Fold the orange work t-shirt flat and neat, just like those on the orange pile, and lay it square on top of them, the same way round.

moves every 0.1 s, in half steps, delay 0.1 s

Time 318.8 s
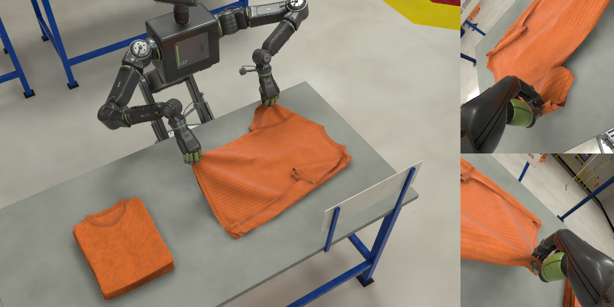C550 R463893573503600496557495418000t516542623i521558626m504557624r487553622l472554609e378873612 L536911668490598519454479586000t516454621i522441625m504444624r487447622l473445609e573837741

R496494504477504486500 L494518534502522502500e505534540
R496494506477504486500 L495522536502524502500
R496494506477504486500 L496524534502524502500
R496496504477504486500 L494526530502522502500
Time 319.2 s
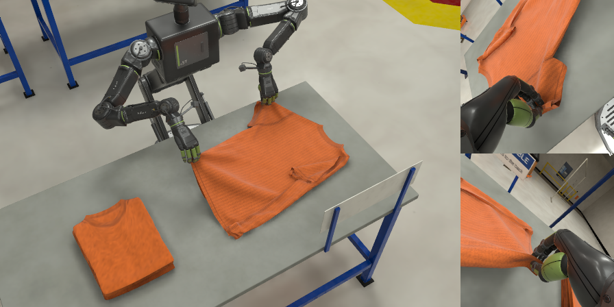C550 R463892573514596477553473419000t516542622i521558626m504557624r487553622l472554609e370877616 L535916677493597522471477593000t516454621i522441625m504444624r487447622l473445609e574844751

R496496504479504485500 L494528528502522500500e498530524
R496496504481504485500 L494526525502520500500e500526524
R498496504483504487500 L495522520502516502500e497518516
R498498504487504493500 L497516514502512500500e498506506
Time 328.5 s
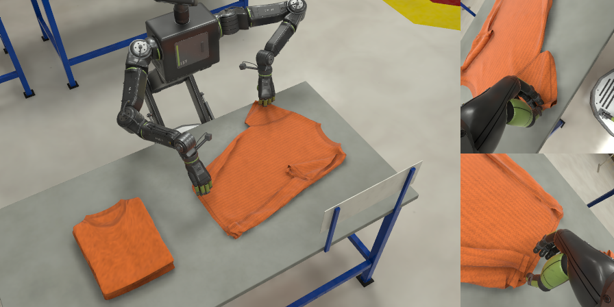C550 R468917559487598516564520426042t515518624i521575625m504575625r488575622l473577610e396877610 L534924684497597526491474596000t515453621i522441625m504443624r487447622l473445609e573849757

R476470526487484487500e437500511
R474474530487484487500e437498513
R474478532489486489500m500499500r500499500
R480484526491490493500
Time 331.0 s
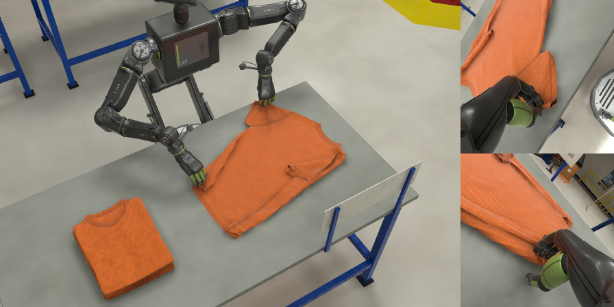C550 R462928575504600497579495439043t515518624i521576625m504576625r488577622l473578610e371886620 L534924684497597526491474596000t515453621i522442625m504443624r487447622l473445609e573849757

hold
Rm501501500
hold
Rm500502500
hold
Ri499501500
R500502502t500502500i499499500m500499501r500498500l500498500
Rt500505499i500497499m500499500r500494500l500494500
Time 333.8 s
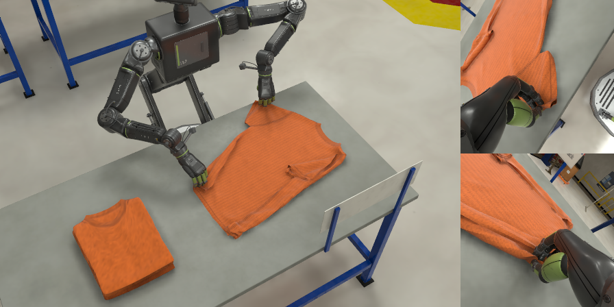C550 R466929573504600497579495439001t517545620i521559624m504562624r488559622l472561609e374887619 L534924684497597526491474596000t515453621i522442625m504443624r487447622l473445609e573849756

Rm500498500l501499500
R500502500
Rr500499500
Rm500498499
Rt500509497
Ri499492498
Rm501498500l500499500
Ri499491497r500499500
Rt500510496m500497499l500499500
Rl500499500
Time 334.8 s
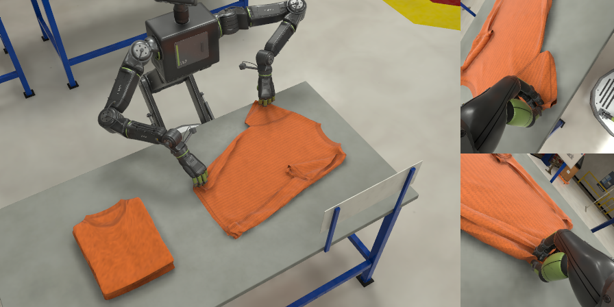C550 R466929572504600497579495439000t517545621i521559625m504561624r488558622l473559609e375887618 L534924684497597526491474596000t515453621i522442625m504443624r487447622l473445609e573849757

Rm500497499r500499500
R498500500
R498496500
R496490502502502502500
R494482504i500490497
R492476507502502502500
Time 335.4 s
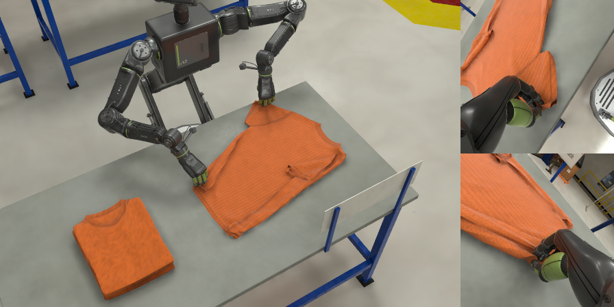C550 R466928573504600497579496439000t517545621i521560625m504560624r488557622l473559609e375886618 L534924684497597526491474596000t515453621i522442625m504443624r487447622l473445609e573849757

R489474511502502504500
R485472515502504504500t500510496m500497499r500499500l500499500
R481474519504504504500
R478478524504504506500
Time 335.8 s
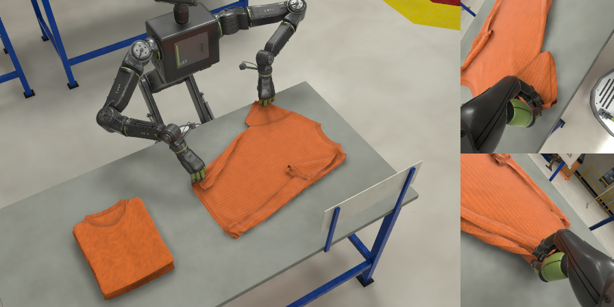C550 R463923575501600499578498437000t517545621i521560625m504560624r488557622l473558609e373884618 L534924684497597526491474596000t515453621i522442625m504443624r487447622l473445609e573849757

R474482526504504506500
R472486530504502504500e474482504
R470490532504502504500
R468494532504504506500t500511495
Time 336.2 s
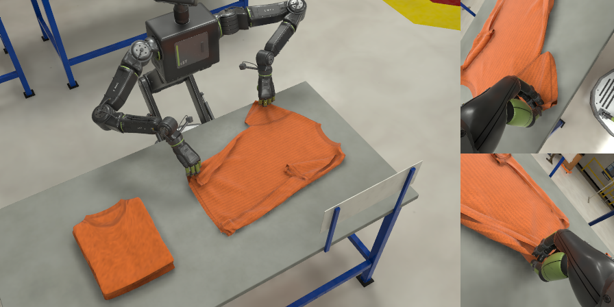C550 R458919580498600502576503435000t517545621i521560625m504560624r488556622l473558609e369881618 L534924684497597526491474596000t515453621i522442625m504443624r487447622l473445609e573849757

R468498534504504506500
R469502536504504504500i499489496
R469504538504504504500t500511496
R467508538504504506500
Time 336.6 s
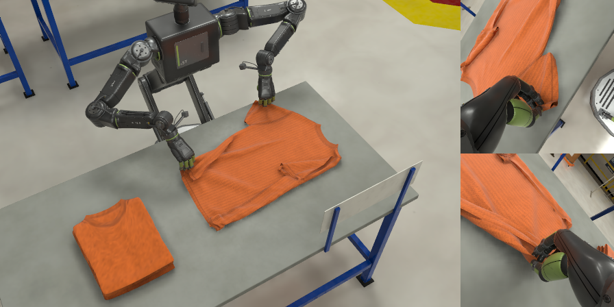C550 R450919589494600505573508432000t517545621i521560625m504560624r488556622l473558609e361878622 L534924684497597526491474596000t515453621i522442625m504443624r487447622l473445609e573849757

R469510536504502506500m500497499r500499500
R472510532504502504500l500499500
R478510526504502502500m500496499
R483508519502502502500t501511495
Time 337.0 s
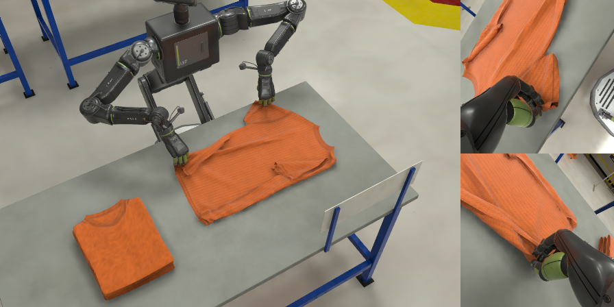C550 R444921596491599508572512431000t517545622i521560626m504560624r488556622l473557609e356877624 L534924684497597526491474596000t515453621i522442625m504443624r487447622l473445609e573849757

R487506515502502502500i499488496
R491504511r500499500
R494502506t501512495
R498500502500500502500
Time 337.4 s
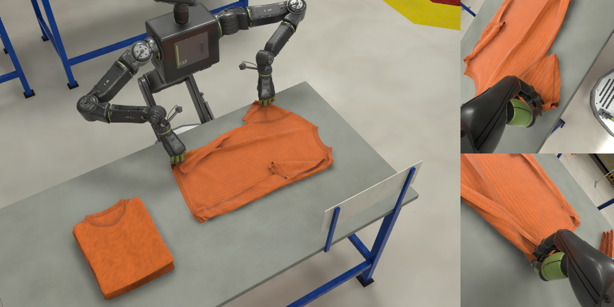C550 R441923599491599510571514430000t516545622i521560626m504559625r488555622l473557609e353876626 L534924684497597526491474596000t515453621i522442625m504443624r487447622l473445609e573849757

hold
hold
hold
hold
hold
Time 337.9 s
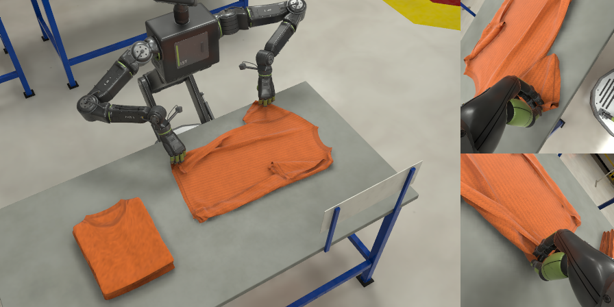C550 R441923599490599510570514431000t516545622i521560626m504559625r488555622l473557609e354876626 L534924684497597526491474596000t515453621i522442625m504443624r487447622l473445609e573849757

R498498502
R498498504t500508497i500490497m500498499r500501500l500501500 Lt502494497i498509497m500502499r500499500l500498500
Rt499497500i500497498m500502500r500506500l500506500 L498498502t501505501i499502499m500497500r500493500l499493500
R498498504t499487502i500502499m500504500r500509500l500507500 Lt500514503i499497500m500494501r500491500l499491500
Rt499481503i500508500m500508501r500512500l500508500 Lt500520503i500490500m500489501r500487500l500488500
R498498502t499486502i500507501m500505501r500506500l500506500 Lt500514502i500492501m500495501r500494500l501494500
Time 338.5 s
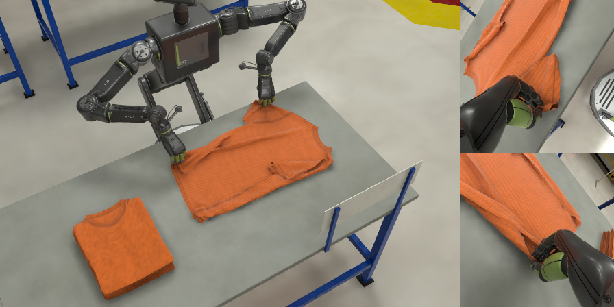C550 R441923600490599510570514430005t516541623i521560624m504561625r488560622l473562609e353876626 L534924684497597526491474596003t515459622i521442625m504440624r487441622l472439609e573849757

R498498502t500489500i500508500m500507500r500508500l500509500 L498500502t500512500i500491500m500492500r500491500l501491500
R498498504t500495500i500504500m500504500r500504500l500506500 Lt500505500i500496500m500496500r500495500l500495500
R498498504t500493500i500506500m500506500r500507500l500508500 L498498504t500507500i500494500m500493500r500493500l500493500
Rl500505500 Li500495500l500495500
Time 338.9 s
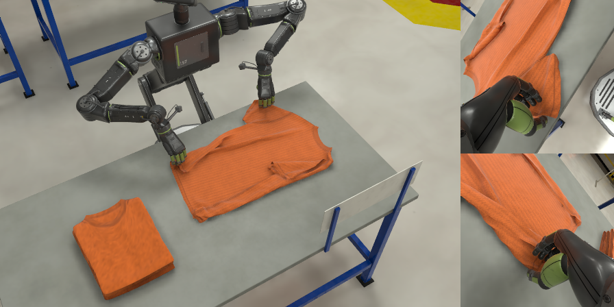C550 R441923600490599510570514430030t515524624i521569625m504570625r488570622l472571609e353876626 L534924684497597526491474596030t515476624i521431625m504431625r487430622l473428609e573849757

R498494502t500497500 L500494502498500500500r500497500
R498488502498504498500m500502500 L500488500t500502500m500498500r500498500
R500478500498506498500t500499500i500501500 L500480500496500498500m500499500
R500472498498508498500 L502472498492500499500
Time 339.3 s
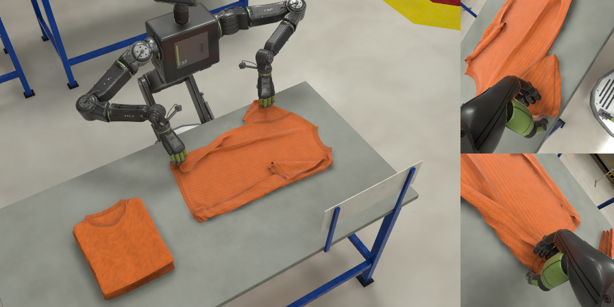C550 R441922600490599509570513430038t515520624i521573625m504574625r488575622l472576609e353875626 L534923684497597525491475596039t515480624i521426625m504426625r487426622l473423609e573849758

R502462496498512498500 L504462494490500499500
R503456492498516498500l500501500 L505456490490498499500t500501500i500499500m500499500l500499500
R507454487498518498500 L507454479488498499500
R507456485496520498500 L510454469486498499500r500499500
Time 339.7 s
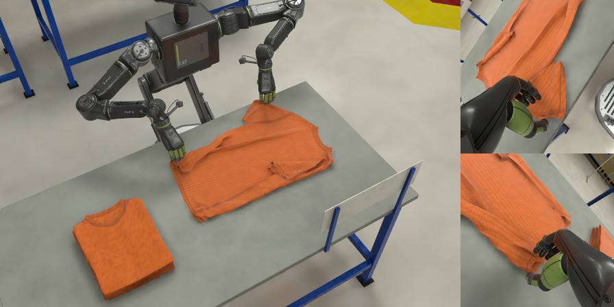C550 R441913598493599508562511422040t515519624i521574625m504575625r488575622l472577609e355874624 L535914682498599517489483598041t515481624i521425625m504425625r487425622l473423609e572849762

R511458479496520498500 L513456461484498497500
R510462477496520498500 L515462455484500497500t500501500i500499500m500499500l500499500
R512470475496520498500 L516468449484500499500
R514474471496520498500t500499500i500501500r500501500 L518472443484498499500r500499500l500499500
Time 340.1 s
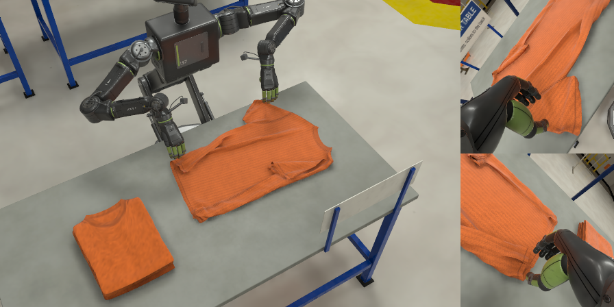C550 R443906594495600506551508414040t515519624i521574625m504575625r488575622l472577609e359874621 L538906674500600507489493599042t515482624i521425625m504424625r487424622l473422609e572847761

R516480469496520498500 L520478438484498499500e506484468
R516484469496520498500 L519482432484498497500t500501500i500499500l500499500e505480458
R518488467496520498500 L519488428484498497500
R518494467496520498500m500501500l500501500 L521492426484498499500
